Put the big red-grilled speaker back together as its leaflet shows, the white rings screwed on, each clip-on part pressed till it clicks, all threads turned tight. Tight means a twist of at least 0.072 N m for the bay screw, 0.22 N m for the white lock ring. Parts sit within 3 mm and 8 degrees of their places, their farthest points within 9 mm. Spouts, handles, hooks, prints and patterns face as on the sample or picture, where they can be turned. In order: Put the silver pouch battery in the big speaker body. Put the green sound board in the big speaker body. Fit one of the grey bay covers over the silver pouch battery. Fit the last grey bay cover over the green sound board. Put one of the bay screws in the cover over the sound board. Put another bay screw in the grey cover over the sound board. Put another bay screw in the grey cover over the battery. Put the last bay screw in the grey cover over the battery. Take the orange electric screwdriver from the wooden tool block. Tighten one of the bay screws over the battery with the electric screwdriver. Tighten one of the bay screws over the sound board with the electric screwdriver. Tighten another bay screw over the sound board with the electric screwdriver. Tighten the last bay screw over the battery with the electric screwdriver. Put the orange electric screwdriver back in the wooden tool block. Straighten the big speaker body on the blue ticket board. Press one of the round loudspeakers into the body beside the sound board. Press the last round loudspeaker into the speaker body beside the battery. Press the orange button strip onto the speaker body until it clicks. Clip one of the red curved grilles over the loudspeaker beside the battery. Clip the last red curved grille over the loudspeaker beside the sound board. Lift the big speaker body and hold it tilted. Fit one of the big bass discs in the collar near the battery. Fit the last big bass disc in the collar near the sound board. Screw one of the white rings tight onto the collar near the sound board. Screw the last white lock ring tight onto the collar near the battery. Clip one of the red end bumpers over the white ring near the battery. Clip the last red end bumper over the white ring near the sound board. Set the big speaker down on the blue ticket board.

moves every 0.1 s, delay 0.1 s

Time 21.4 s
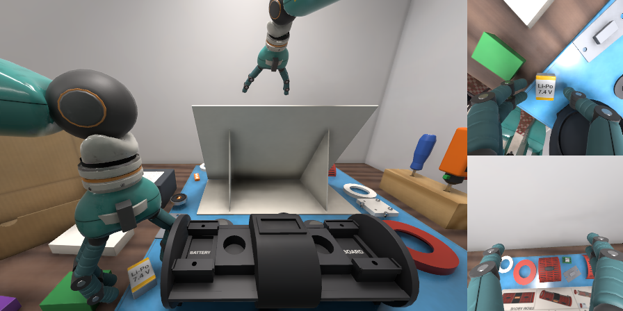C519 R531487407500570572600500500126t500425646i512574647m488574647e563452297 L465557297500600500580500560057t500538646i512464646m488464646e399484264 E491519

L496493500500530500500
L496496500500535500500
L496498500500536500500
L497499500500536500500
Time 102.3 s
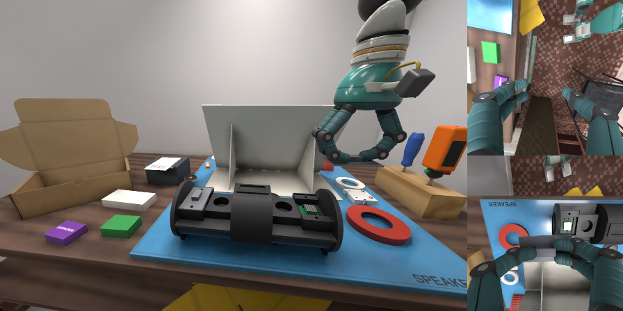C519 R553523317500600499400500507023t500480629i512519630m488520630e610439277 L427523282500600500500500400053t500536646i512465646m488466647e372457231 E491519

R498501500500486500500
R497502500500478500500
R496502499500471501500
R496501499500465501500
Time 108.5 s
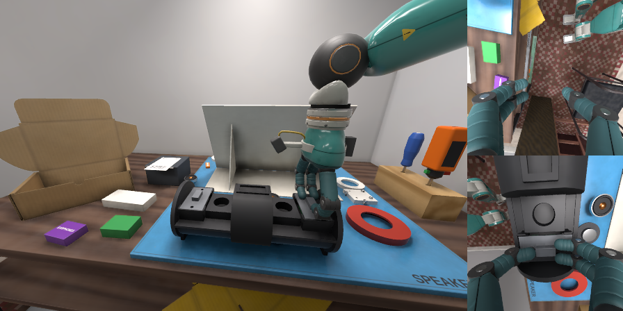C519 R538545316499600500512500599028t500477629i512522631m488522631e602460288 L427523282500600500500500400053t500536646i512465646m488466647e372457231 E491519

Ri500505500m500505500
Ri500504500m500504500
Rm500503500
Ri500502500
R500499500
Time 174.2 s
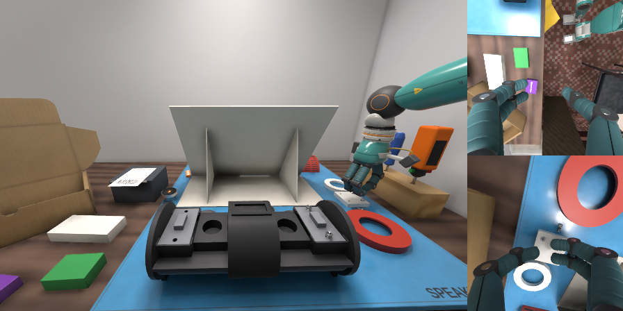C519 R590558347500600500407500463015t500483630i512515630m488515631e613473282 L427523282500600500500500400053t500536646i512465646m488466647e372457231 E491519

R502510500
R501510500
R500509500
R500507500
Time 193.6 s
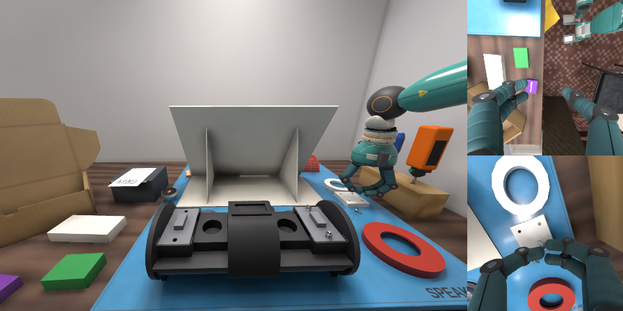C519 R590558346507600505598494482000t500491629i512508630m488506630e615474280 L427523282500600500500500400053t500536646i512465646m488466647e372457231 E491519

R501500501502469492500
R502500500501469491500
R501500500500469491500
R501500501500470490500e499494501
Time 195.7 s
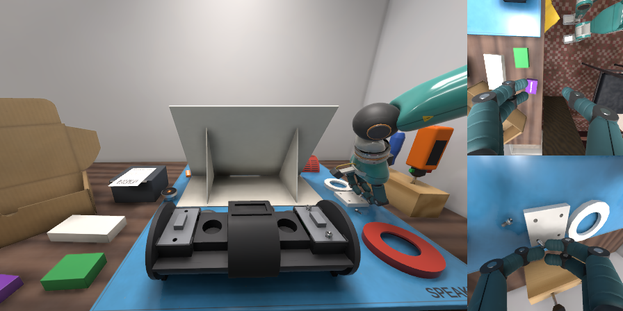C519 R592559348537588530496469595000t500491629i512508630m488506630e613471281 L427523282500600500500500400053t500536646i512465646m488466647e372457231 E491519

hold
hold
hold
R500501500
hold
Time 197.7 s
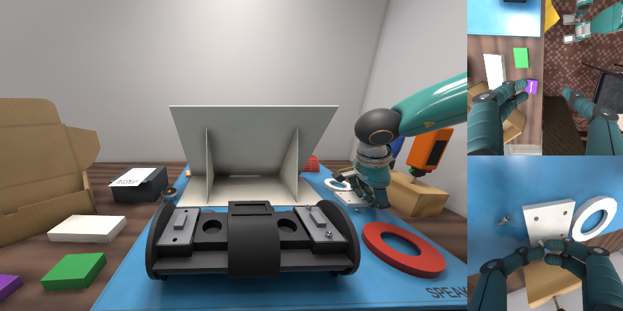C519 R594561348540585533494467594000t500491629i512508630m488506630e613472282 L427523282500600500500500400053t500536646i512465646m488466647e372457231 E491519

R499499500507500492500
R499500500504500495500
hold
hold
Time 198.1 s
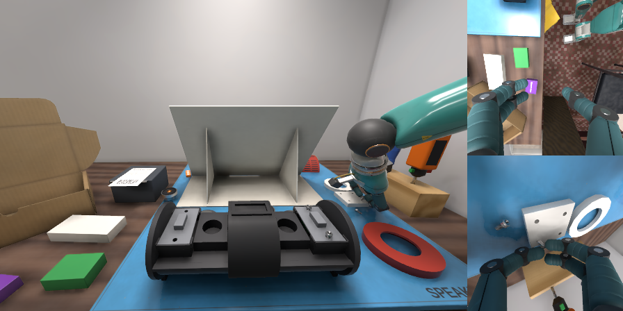C519 R594561348548579539491460591000t500491629i512508630m488506630e611473283 L427523282500600500500500400053t500536646i512465646m488466647e372457231 E491519

R500500499503500496500
R499500498506500493500
R499500498506500492500e491504506
R499500499506500492500
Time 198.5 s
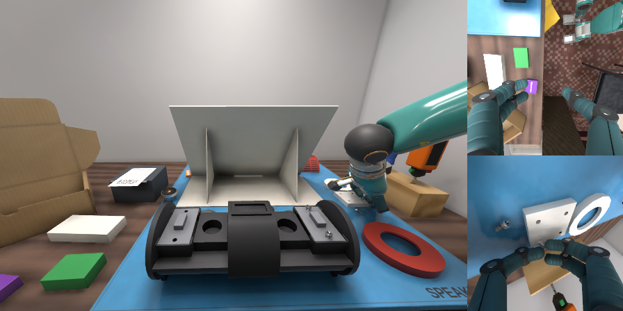C519 R593561347553573543488456589000t500491629i512508630m488506630e609474285 L427523282500600500500500400053t500536646i512465646m488466647e372457231 E491519

R499500500504500495500
hold
hold
hold
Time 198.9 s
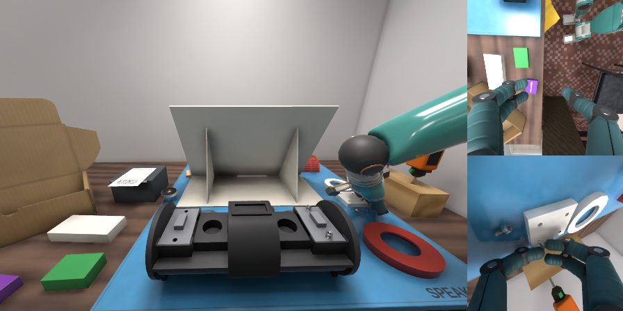C519 R593561347558567546485453587000t500491629i512508630m488506630e607475285 L427523282500600500500500400053t500536646i512465646m488466647e372457231 E491519

R499500499503500496500
R499500499506500492500
R499501499507500491500
R499500499507500492500
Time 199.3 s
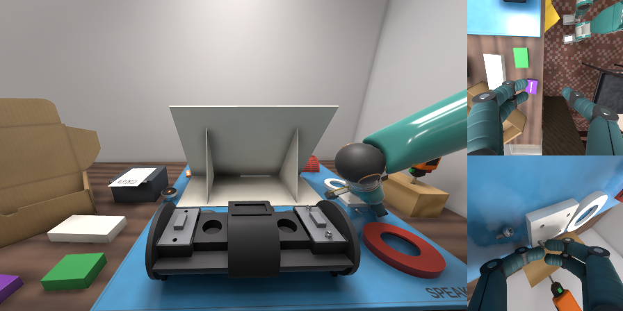C519 R593561347563559551481448583000t500491629i512508630m488506630e605478287 L427523282500600500500500400053t500536646i512465646m488466647e372457231 E491519

R499500499505500495500
hold
hold
hold
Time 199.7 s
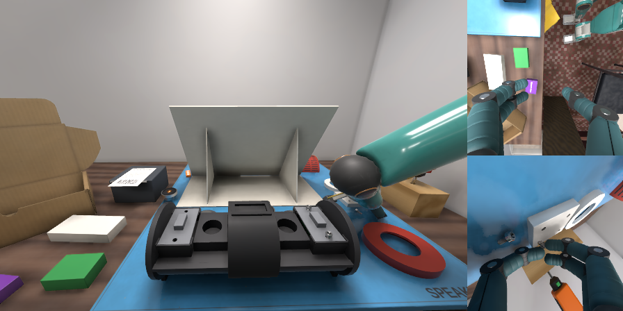C519 R593561347566553553479446581000t500491629i512508630m488506630e603480288 L427523282500600500500500400053t500536646i512465646m488466647e372457231 E491519

R500498502497500501500
R499497504494501503500
R499497507488501505500
R498500509482500508500
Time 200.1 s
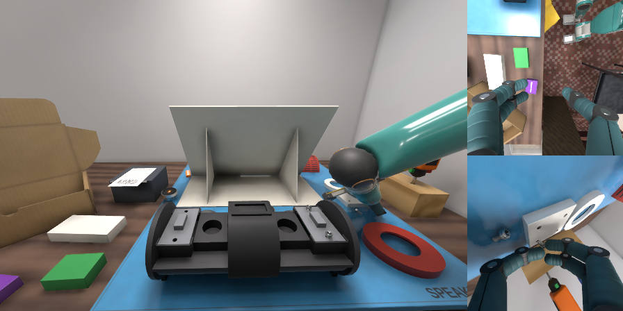C519 R593560348564561547481453586000t500491629i512508630m488506630e603477288 L427523282500600500500500400053t500536646i512465646m488466647e372457231 E491519

R497501511480500510500
R496501512481500510500
R497502509486500507500
R498503505492499504500
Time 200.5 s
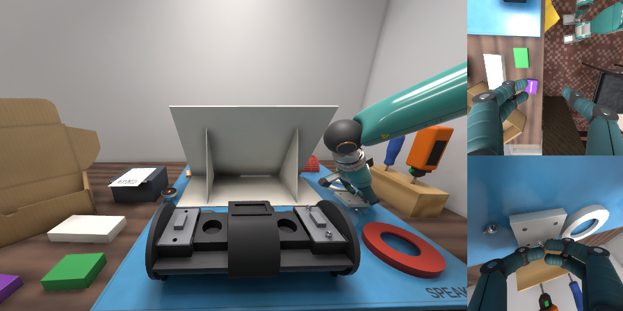C519 R591561353555579528486476596000t500491629i512508630m488506630e602475289 L427523282500600500500500400053t500536646i512465646m488466647e372457231 E491519

R499502502497499502500
R500501500499500501500
Ri500499500
hold
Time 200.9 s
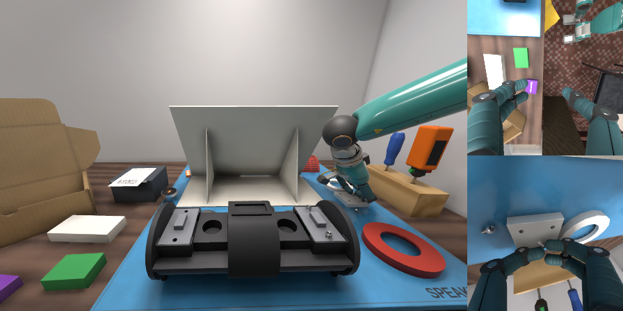C519 R591561353553581526486478597000t500491629i512508630m488506630e601475289 L427523282500600500500500400053t500536646i512465646m488466647e372457231 E491519

hold
hold
R500501500501500499500t500499500i500499500
Rt500498500i500502500m500502500
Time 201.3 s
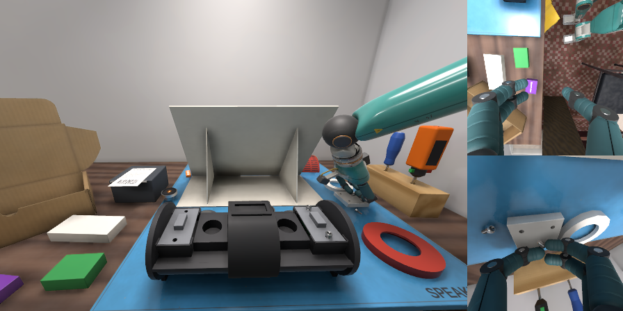C519 R591561353553581526486478597000t500491629i512508630m488506630e601475289 L427523282500600500500500400053t500536646i512465646m488466647e372457231 E491519

Rt500497500i500503500m500503500
R501500500t500496500i500505500m500505500
R500498500t500495500i500507501m500507500
Ri500507501m500506501
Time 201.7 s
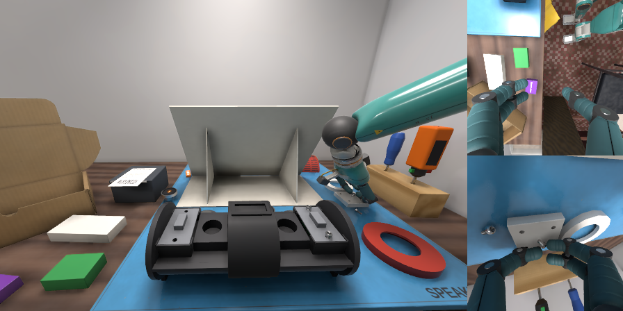C519 R591561353553580526486478596006t500487629i512511630m488510630e601475289 L427523282500600500500500400053t500536646i512465646m488466647e372457231 E491519

Ri500503501
Ri500501500
Rm500501500
R500499500500500501500m500501500
R500497500501499503500
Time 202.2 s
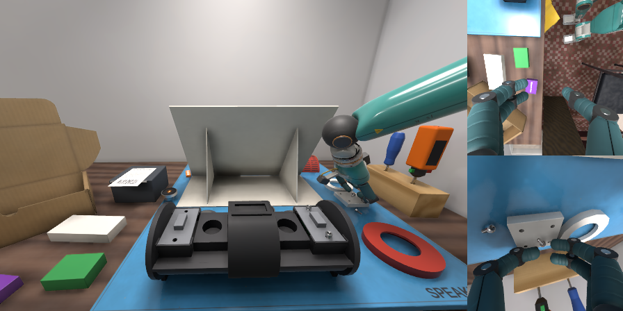C519 R591561353553581526486478596014t500484629i512515630m488515630e602475289 L427523282500600500500500400053t500536646i512465646m488466647e372457231 E491519

R500496499502498506500
R500496498505496514500
R500497498506495522500
R501499498498496524500
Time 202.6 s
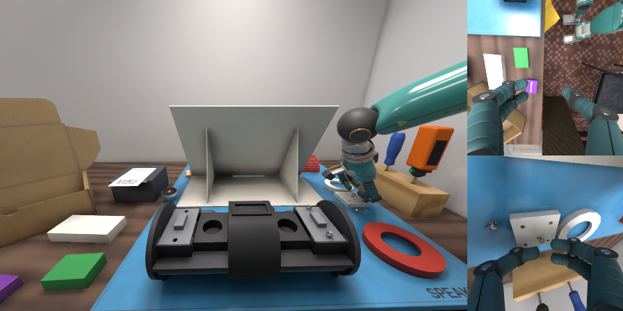C519 R591559353539586533486470594014t500484629i512515630m488515631e608472285 L427523282500600500500500400053t500536646i512465646m488466647e372457231 E491519

R500500499489496522500
R500500502482496518500
R501500503478497515500
R499501502481497511500
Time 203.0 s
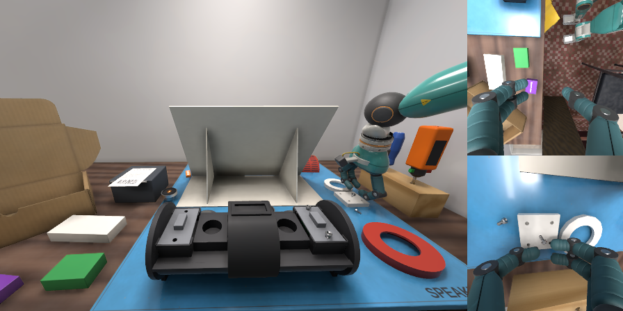C519 R591560352507599512489489599014t500484629i512515630m488515631e613472282 L427523282500600500500500400053t500536646i512465646m488466647e372457231 E491519

R499501501487497508500
R499501500494499504500
hold
hold
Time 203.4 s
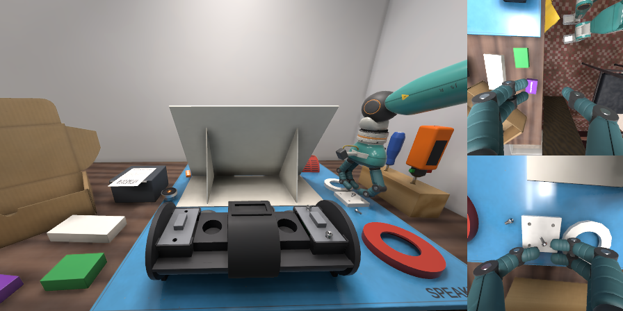C519 R590560352499600501487499599014t500484629i512515630m488515631e609476285 L427523282500600500500500400053t500536646i512465646m488466647e372457231 E491519

hold
R501500500500497500500
R501501500500494500500
R499503501499492499500e500515498
R501505501499493499500e502527495
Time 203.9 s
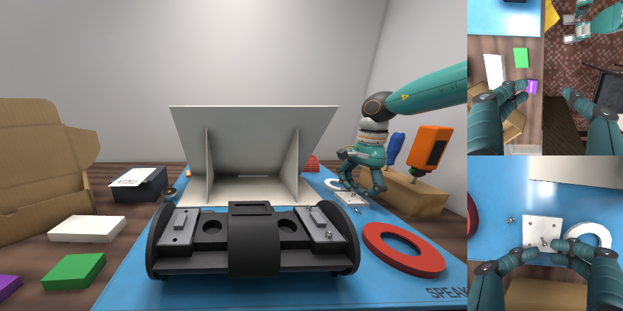C519 R590560353500600500481500598014t500484629i512515630m488515631e609478284 L427523282500600500500500400053t500536646i512465646m488466647e372457231 E491519

R503506499500496500500e503521495
R502504500e502508497
R500502500
hold
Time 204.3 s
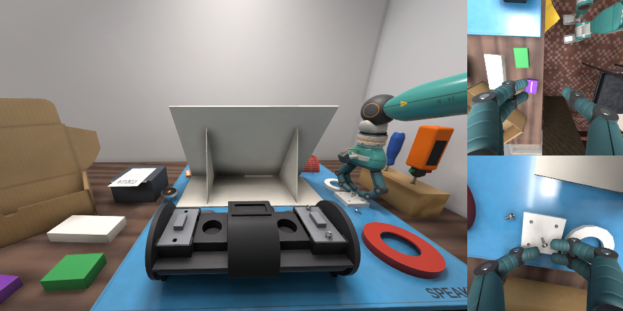C519 R591562353500600500476500597014t500484629i512515630m488515631e610484283 L427523282500600500500500400053t500536646i512465646m488466647e372457230 E491519

hold
hold
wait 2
R499501500
hold
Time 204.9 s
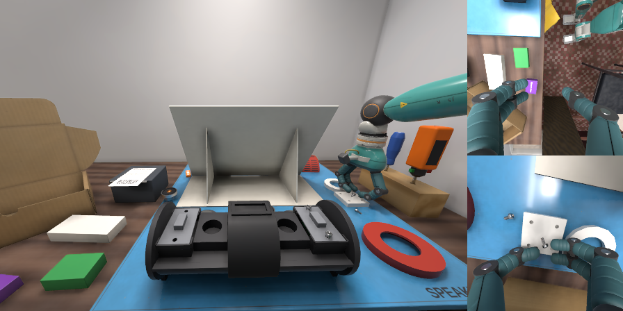C519 R591562352500600500476500597014t500484629i512515630m488515631e610484283 L427523282500600500500500400053t500536646i512465646m488466647e372457231 E491519

R500501500
hold
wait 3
R500501499
hold
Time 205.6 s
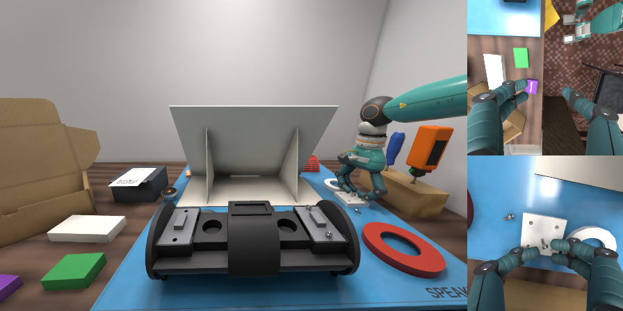C519 R590563352500600500476500597014t500484629i512515630m488515631e610484283 L427523282500600500500500400053t500536646i512465646m488466647e372457231 E491519

R500501500
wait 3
Rt500505500i500495500m500495500
hold
Ri500495500m500495500
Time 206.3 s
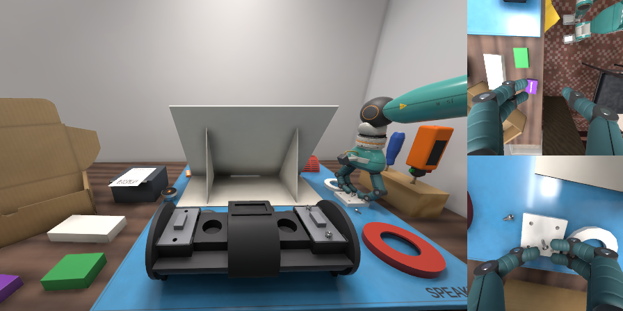C519 R590563352500600500476500597010t500486629i512513631m488513631e610484283 L427523282500600500500500400053t500536646i512465646m488466647e372457231 E491519

Rt500504500i500495500m500495500
Ri500495500m500495500
Rt500503500i500495500m500495500
Rt500500499i500499499m500500499
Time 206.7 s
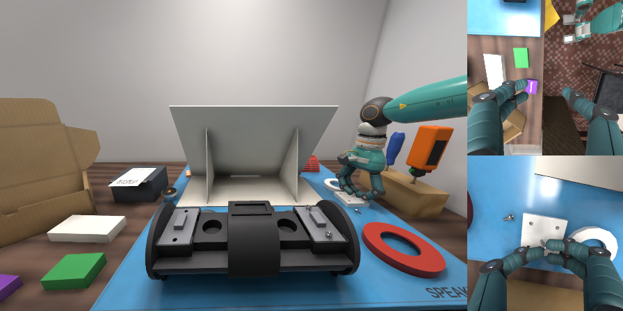C519 R590563352500600500476500597001t500490630i512509631m488507631e610484283 L427523282500600500500500400053t500536646i512465646m488466647e372457231 E491519

Rm500501499
R500502500
R500501500t500502499i500497499m500499500
hold
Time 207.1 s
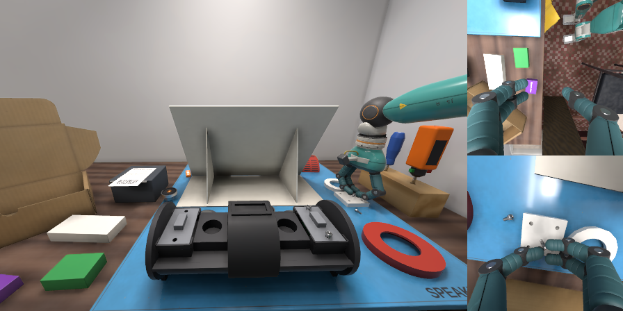C519 R590563352500600500476500597001t500490629i512509630m488507630e610484283 L427523282500600500500500400053t500536646i512465646m488466647e372457231 E491519

R500501500
hold
hold
hold
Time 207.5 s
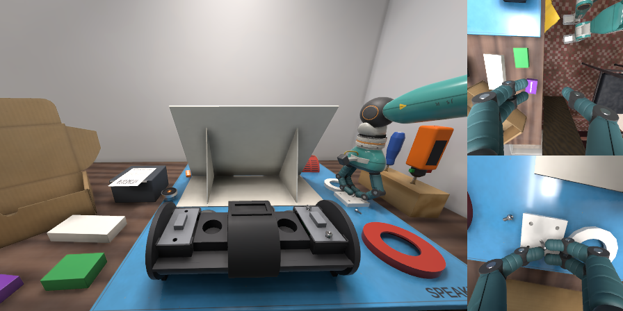C519 R590563352500600500476500597000t500490629i512508631m488506630e610484283 L427523282500600500500500400053t500536646i512465646m488466647e372457231 E491519

hold
R500498500
R500495500
R500493500
R500493500
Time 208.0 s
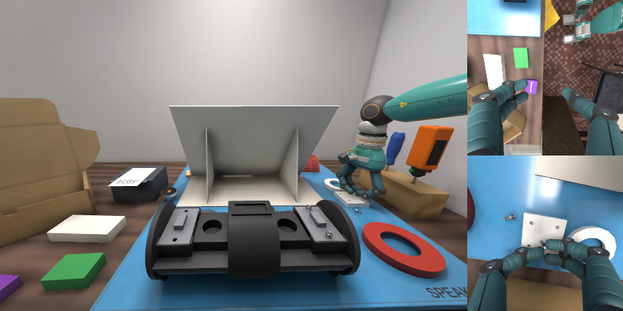C519 R590562352500600500476500597000t500490629i512508631m488506630e610484283 L427523282500600500500500400053t500536646i512465646m488466647e372457231 E491519

R500496500
hold
hold
R500500499503500497500
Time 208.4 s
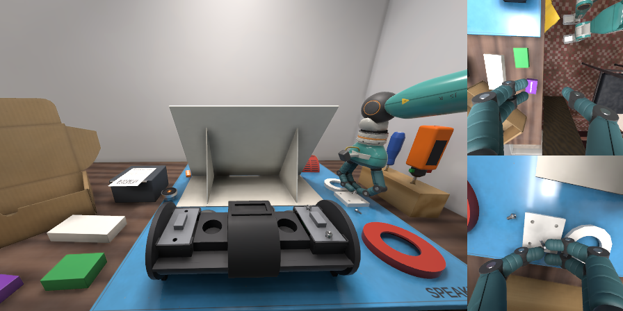C519 R590560352500600500476500597000t500490629i512508631m488506630e610483283 L427523282500600500500500400053t500536646i512465646m488466647e372457231 E491519

R501499497508499494500
R502498494515498491500
R502499492520497487500
R501500490518495484500
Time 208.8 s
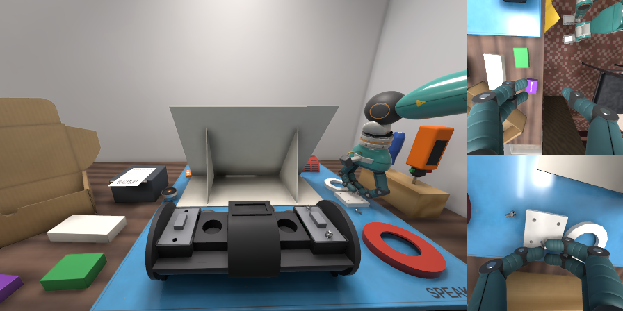C519 R591560351514597521472484595000t500490629i512508631m488506630e618479277 L427523282500600500500500400053t500536646i512465646m488466647e372457231 E491519

R500500491513495482500
R500500493507496485500
R500501496503497489500
hold
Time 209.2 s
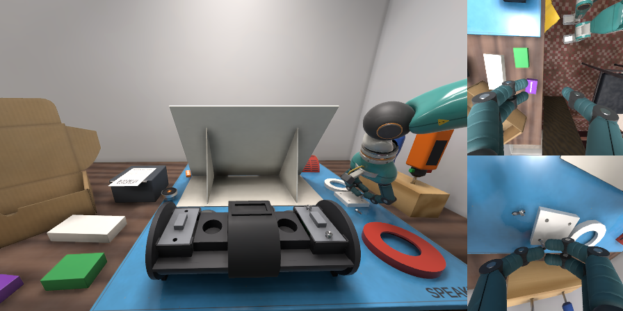C519 R592560348532588535461479590000t500490629i512508631m488506630e619478276 L427523282500600500500500400053t500536646i512465646m488466647e372457231 E491519

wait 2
R500500500
hold
R501501500
R501502501
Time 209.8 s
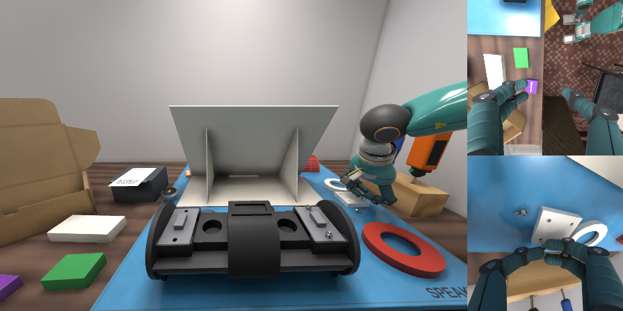C519 R592560348533588535461479590000t500490629i512508631m488506630e618479277 L427523282500600500500500400053t500536646i512465646m488466647e372457231 E491519

R501502501500500499500
R500501500
hold
hold
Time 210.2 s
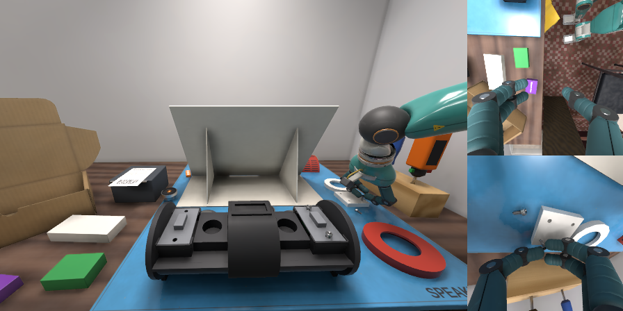C519 R592560348534587535461480590000t500490629i512508631m488506630e618479277 L427523282500600500500500400053t500536646i512465646m488466647e372457231 E491519

R501501500
R502501501
R502501501
R502501501
hold
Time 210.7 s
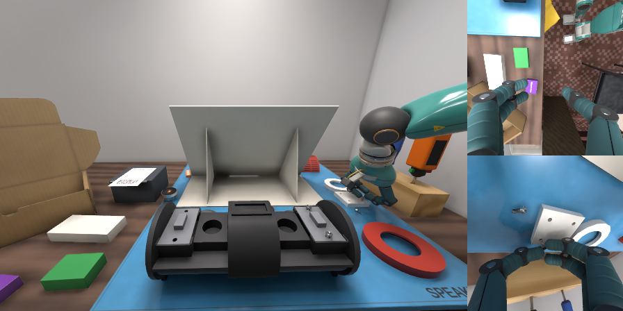C519 R593561348534587535461480590000t500490629i512508631m488506630e618479277 L427523282500600500500500400053t500536646i512465646m488466647e372457231 E491519

hold
hold
R500501500502500498500
R499500500505500495500
R498500499506500494500
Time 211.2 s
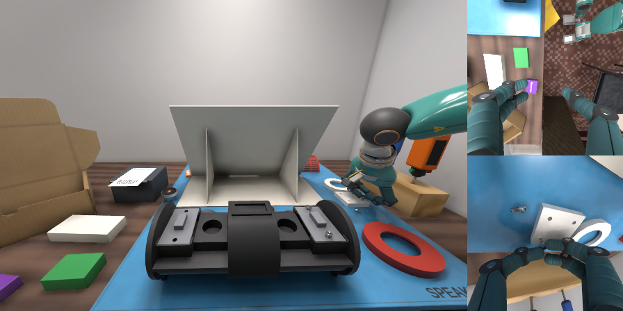C519 R593561348536586536460479589000t500490629i512508631m488506630e618480277 L427523282500600500500500400053t500536646i512465646m488466647e372457231 E491519

R499500499506500494500
R500501499504500497500
R500500500
hold
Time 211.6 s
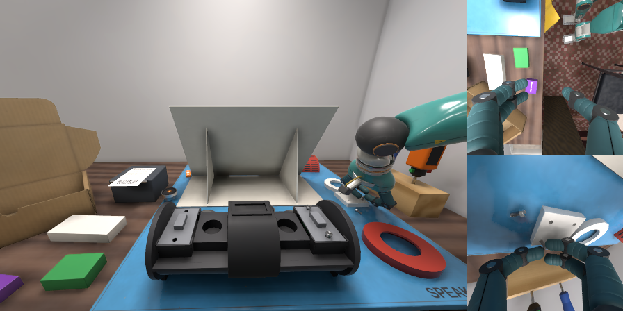C519 R593561348541581542459475588000t500490629i512508631m488506630e618481277 L427523282500600500500500400053t500536646i512465646m488466647e372457231 E491519

hold
R500500500503500497500
R499500499506500494500
R499500498507500493500
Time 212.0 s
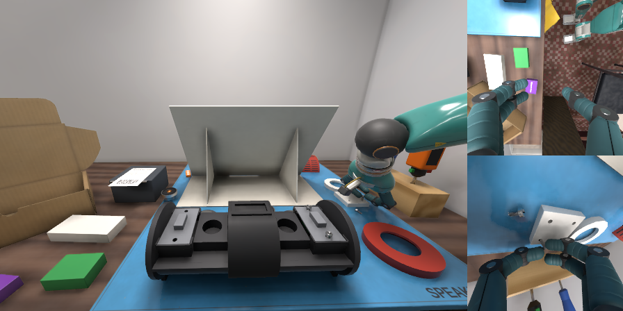C519 R593561348545577546458473586000t500490629i512508631m488506630e617482278 L427523282500600500500500400053t500536646i512465646m488466647e372457231 E491519

R499500499506500493500
R499500500504500496500
R500500500
hold
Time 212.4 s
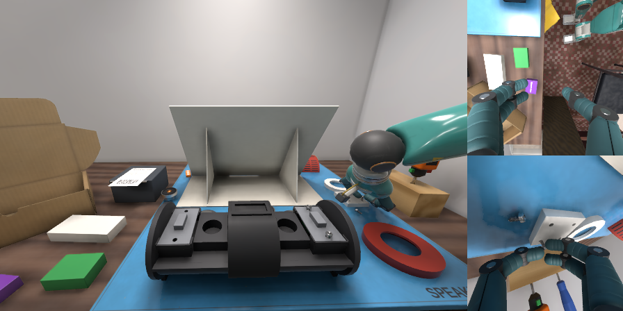C519 R592560348549571551456470585000t500490629i512508631m488506630e616483278 L427523282500600500500500400053t500536646i512465646m488466647e372457231 E491519

hold
R500500499502500497500
R500500499505500494500
R499501499506500493500
